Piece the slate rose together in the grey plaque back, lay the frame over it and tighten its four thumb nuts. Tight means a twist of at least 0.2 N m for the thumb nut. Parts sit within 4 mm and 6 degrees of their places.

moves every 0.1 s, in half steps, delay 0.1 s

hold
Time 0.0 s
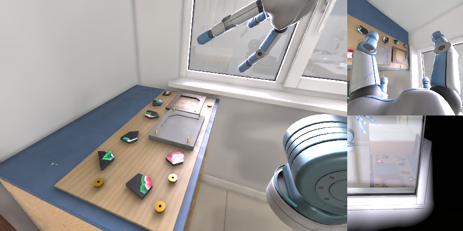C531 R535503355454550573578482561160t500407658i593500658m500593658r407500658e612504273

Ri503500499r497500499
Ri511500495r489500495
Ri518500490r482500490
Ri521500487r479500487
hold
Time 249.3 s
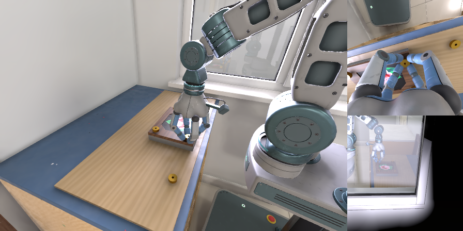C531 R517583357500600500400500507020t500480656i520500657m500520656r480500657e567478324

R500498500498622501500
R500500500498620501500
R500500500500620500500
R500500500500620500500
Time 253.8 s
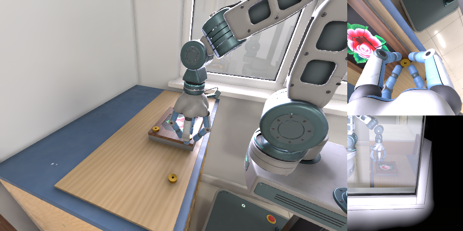C531 R516582357500600499483499401032t500475658i525500657m500526658r475500657e567478325

R502500499501378502500
R501500502501388502500
R501498502502430499500
R500500500502474499500
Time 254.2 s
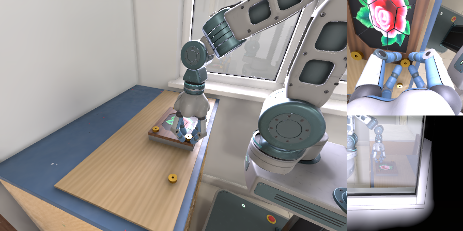C531 R516583357500600499561500421032t500475658i525500657m500526658r475500657e568478325

R500500500500496500500
hold
Rt500505500i495500500m500494500r504500501
R500500500500502500500
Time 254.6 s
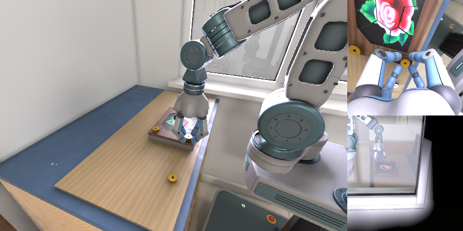C531 R516583357500600500565500424030t500476658i524500657m500524658r476500657e568478325

R500500500500504500500t500506500i495500500m500494500r505500500
R500500500500504500500t500502499i498500499m500496499r503500499
R500500500500512500500t500504498i494500497m500492496r506500497
R500500500500552500500t500507496i490500495m500489494r510500495
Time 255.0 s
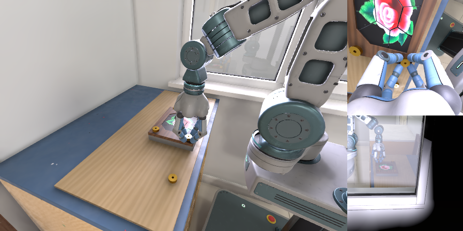C531 R516583357500600500563500422022t500479658i521500657m500521658r479500658e568478325

R500500500500594500500t500505497i492500496m500491495r507500496
R500500500500616500500t500505498r507500497
R500500500500620500500t500506497i491500496m500490495r508500496
R500498500500620500500t500507497i490500496m500489495r509500496
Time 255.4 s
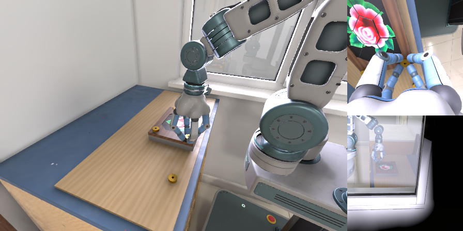C531 R516583357500600500489500401020t500480657i520500657m500520657r480500657e567478325

R498498501500620500500m500488495r510500496
R498500501500620500500
R500500500500620500500i490500495
R500500500498620501500i489500495
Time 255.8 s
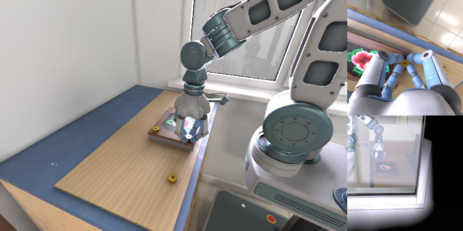C531 R516583357500600500417500445020t500480657i520500657m500519657r481500657e567478324

R500500500498622501500
R500500500499622498500
R500500500499620498500
R500500500500620500500
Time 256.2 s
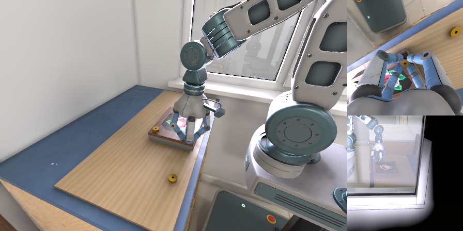C531 R516583357500600500402500519020t500480657i520500657m500519657r480500657e567478324

R500500500500620500500
R500500500498620501500
R500500500498620501500
R500500500500620500500
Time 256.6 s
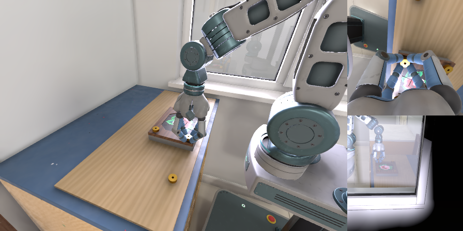C531 R516583357500600500462500592020t500480657i520500657m500519657r480500657e567478324

R500500500500620500500
R500500500500620500500
R500500500500620500500
R500500500500620500500
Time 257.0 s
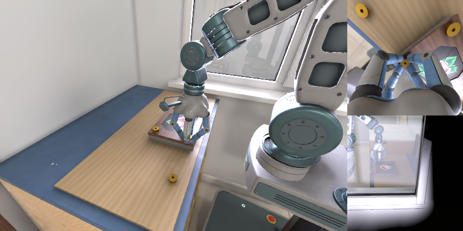C531 R516583357500600500547500588020t500480657i520500657m500519657r480500657e566478324

R500500500500620500500
R500500500500622500500
R500500500500622500500
R500500500500620500500
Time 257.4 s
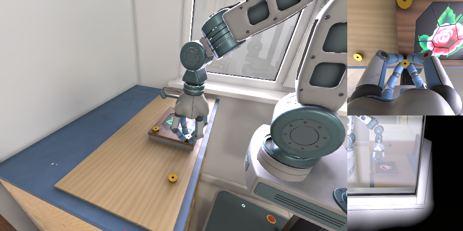C531 R516583357500600500598500519020t500480657i520500657m500519657r480500657e566478323

R500500500500612500500
R500500500500572500500
hold
Rt500506498i492500496m500490495r508500496
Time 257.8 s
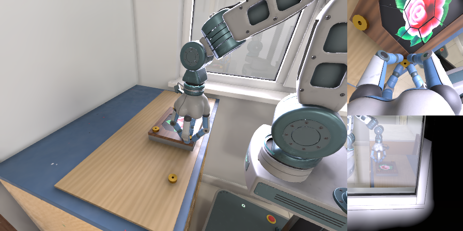C531 R516583357500600500594500466020t500480657i520500657m500519657r480500657e566478323

Rt500504498i494500497m500492496r506500497
Rt500503499i495500498m500494497r504500498
Rt500501499i498500499m500498499r502500499
R500498500500490500500t500499500i501500500m500501500r499500500
R500498500500448500500t500497500i503500500m500503500r497500500
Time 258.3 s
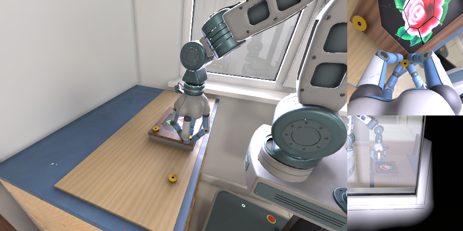C531 R516583357500600500595500469023t500479657i521500657m500521657r479500657e566478323

R500498500500406500500t500497500i503500500m500503500r497500500
R500498500500384500500
R500500500500380500500m500503500r498500500e500502496
R499500503501378502500t500499500i501500500
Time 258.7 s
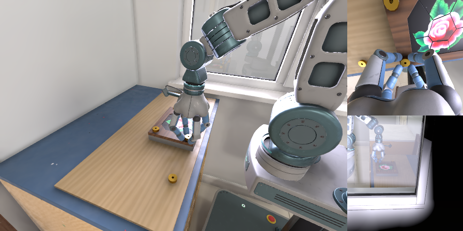C531 R516583357500600500594500534028t500476657i524500657m500523658r477500657e567478324

R502500499500378500500t500499500i501500500r498500500
R501500502500380500500t500499500i501500500
R498500501500380500500
R500500500500380500500
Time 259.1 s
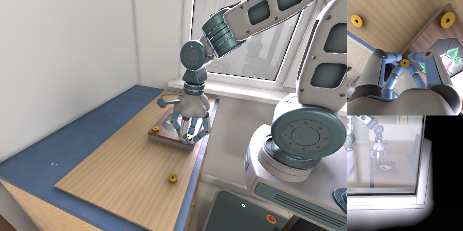C531 R516583357500600500533500594031t500475657i525500657m500525658r475500657e567478323

R500500500500380500500i501500500
R501500502500380500500
R500500500500378500500t500499500e497500497
R500500500500378500500
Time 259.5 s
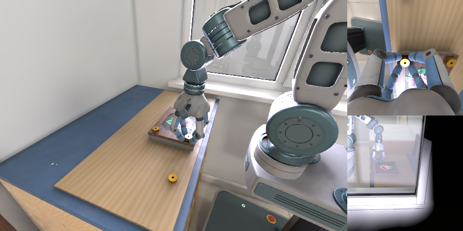C531 R516583357500600500448500586031t500475657i525500657m500525658r475500657e567478324

R501500497500380500500
R498500501500380500500
R500500500500380500500
R500500500500380500500
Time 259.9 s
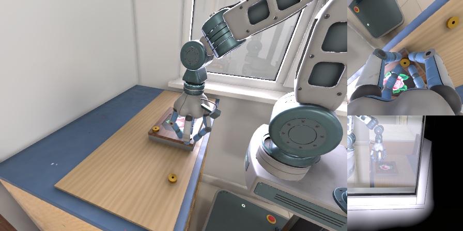C531 R516583357500600499401500514032t500474657i525500657m500525658r475500657e567478324

R500500500500380500500
R501500502500380500500
R500498500501378502500
R500500500501378502500e500500496
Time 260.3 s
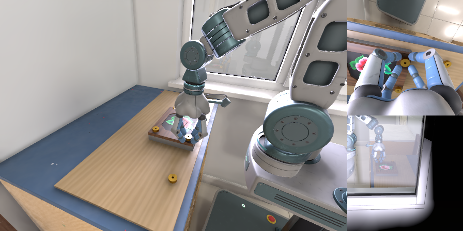C531 R516582357500600499435499424032t500474657i525500657m500525658r474500657e567478325

R500500500502380499500
R502500499502380499500
R500500500501380502500
R501500502501380502500
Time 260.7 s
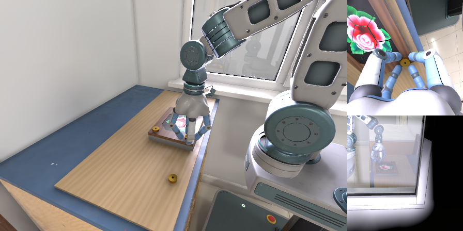C531 R516583357500600500517500401032t500474657i525500657m500525658r474500657e567478324

R500500500500388500500
R498500501500428500500
hold
R502500499500496500500
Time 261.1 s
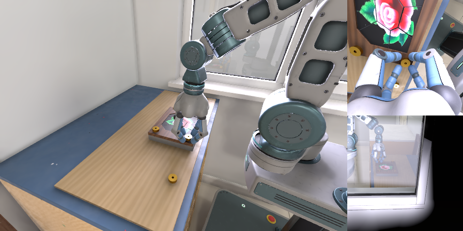C531 R516583357500600499565500424032t500474657i525500657m500525658r474500657e567478325

hold
hold
R500500500500502500500t500504500i496500500m500495500r504500500
R500500500500504500500
R500500500500504500500t500504500i496500500m500495500r504500500
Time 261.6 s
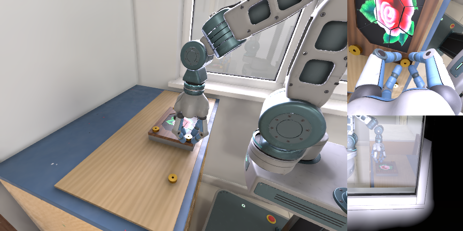C531 R516583357500600499565500424030t500475657i525500657m500525658r475500657e568478325

R500500500500512500500t500504500i496500500m500496500r504500500
R500500500500552500500t500501499i498500499m500497498r502500499
R500500500500594500500t500503498i494500497m500492496r506500497
R500500500500616500500t500506497i490500495m500489494r510500495
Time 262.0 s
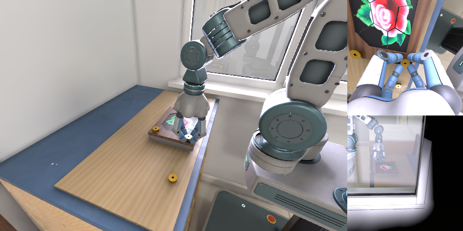C531 R516583357500600500543500410023t500479657i521500657m500521657r479500657e567478325

R499500503500620500500i490500495m500489495
R499500503500620500500
R500500500500620500500
R500500500500622500500
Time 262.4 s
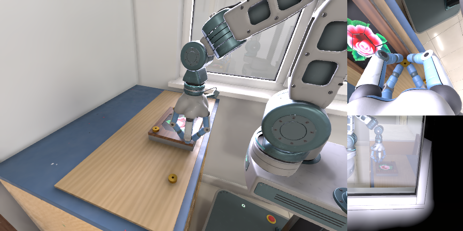C531 R516583357500600500458500409020t500480656i520500656m500520657r480500656e567478324

R500500500497622499500
R500500500497620499500
R500500500500620500500
R500498500500620500500
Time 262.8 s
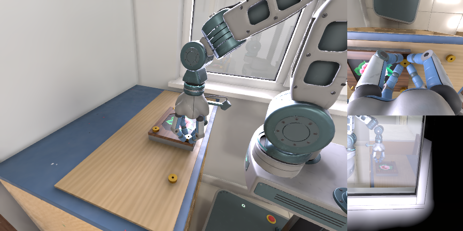C531 R516583357500600500403500475020t500480656i520500656m500519657r480500656e567478324

R500500500500620500500
R500500500498620501500
R500498500498620501500
R500500500499620498500
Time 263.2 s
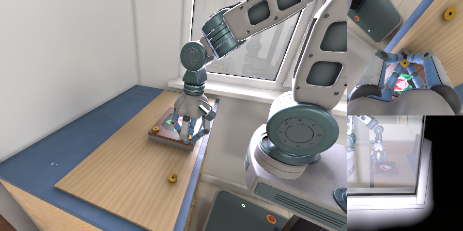C531 R516583357500600500419500559020t500480656i520500656m500519657r480500656e567478324

R500500500499620498500
R500500500500620500500
R500500500501620502500
R500500500500620500500
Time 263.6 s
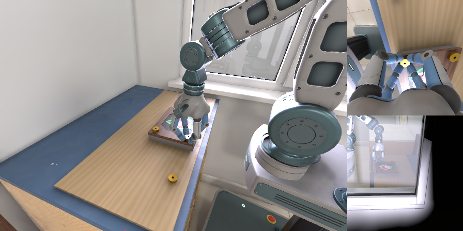C531 R516583357500600500493500600021t500480656i520500656m500519657r480500656e566478324

R500500500500614500500
R500500500500572500500
R500500500500528500500
hold
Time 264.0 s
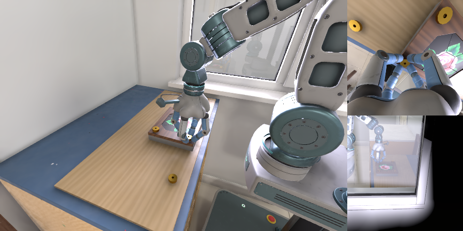C531 R516583357500600500555500584020t500480656i519500656m500519657r480500656e566478324

hold
R500500500501518502500t500507496i489500495m500487494r512500494
R500500500500536500500t500512493i482500490m500480489r520500489
R500500500500544500500t500514493i480500489m500478488r522500488
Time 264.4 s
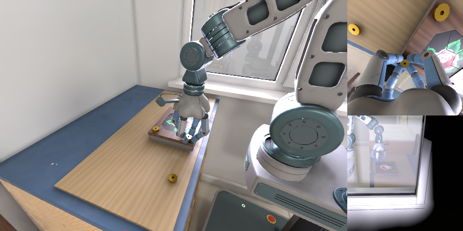C531 R516583357500600500562500578020t500480656i519500656m500519657r480500656e566478324

R500500500500544500500i479500489m500477487r522500488
R500500500500544500500
R500500500498542501500
R500500500500534500500
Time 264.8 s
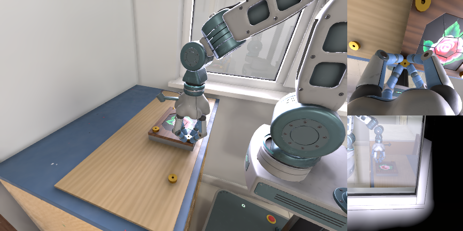C531 R517583357500600500583500555019t500480656i519500656m500519657r480500656e566478324

R500500500500522500500t500511495i483500491m500481490r519500490
R500500500500516500500t500509496i486500493m500484492r516500492
R500500500500514500500t500511495i483500491m500481490r518500490
R500500500500514500500t500513493i481500489m500479488r521500488
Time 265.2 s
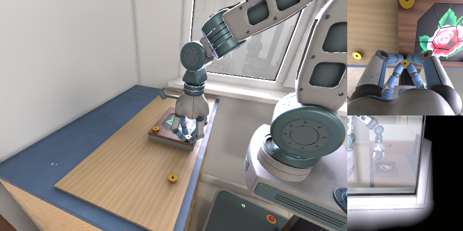C531 R517583357500600500591500541019t500480656i519500656m500519657r481500656e566478324

R498500501500518500500i480500489m500478487r522500488
R498500501500528500500
R500500500500538500500
R500500500500544500500
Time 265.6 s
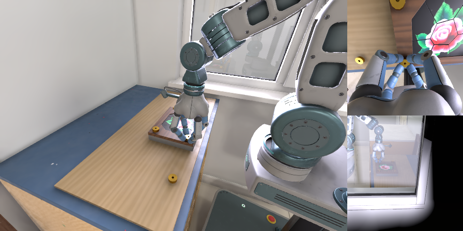C531 R516583357500600500596500526019t500481656i519500656m500519657r481500656e566478324

R500500500500544500500
R500500500500534500500
R500500500500522500500
R498500501500516500500
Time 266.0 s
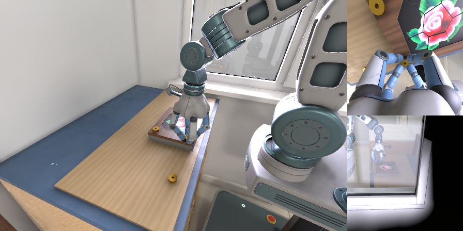C531 R517583357500600500600500500019t500480656i519500656m500519656r480500656e566478324

R498500501500516500500
R498500501501516502500
R498500501501518502500
R498500501500528500500
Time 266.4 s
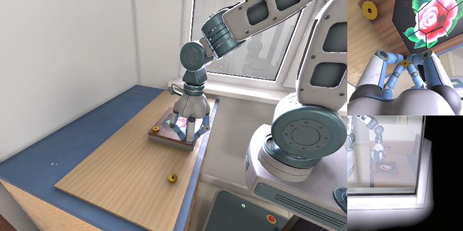C531 R517583357500600500599500490019t500480656i519500656m500519657r480500656e566478323

R498500501500536500500
R498500501500526500500i480499489m499478487r523499487
hold
hold
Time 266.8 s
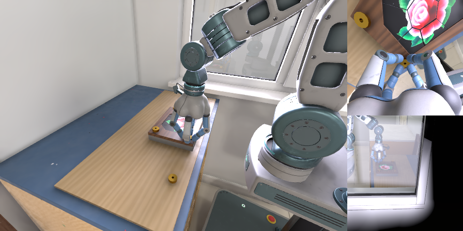C531 R517583357500600500596500471019t500481655i519500656m500519656r481500656e566478324

Rt500509496i484499492m499483491r517499491
R498498501500490500500t500503498i495500497m500494497r506500497
R498498501500452500500t500499500i501500500m500501500r499500500
R498496501501410502500t500498500i502500500m500502500r498500500
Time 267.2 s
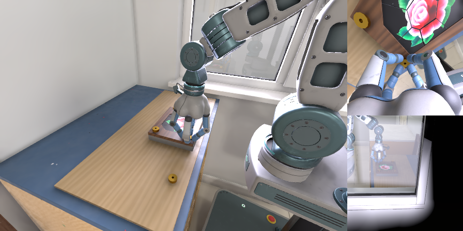C531 R516583357500600500597500474020t500480655i519500656m500519657r480500656e566478324

R500498500501388502500
R500500500500384500500e500502496
R500500500500384500500t500501500
R502500499500384500500t500501500
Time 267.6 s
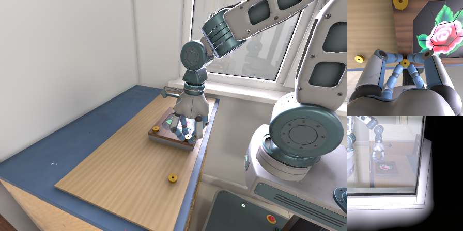C531 R516583357500600500589500545024t500479655i521500656m500522657r478500657e567478323

R501500502500384500500m500499499
R500500500500384500500
R500500500500386500500
R501500502500386500500
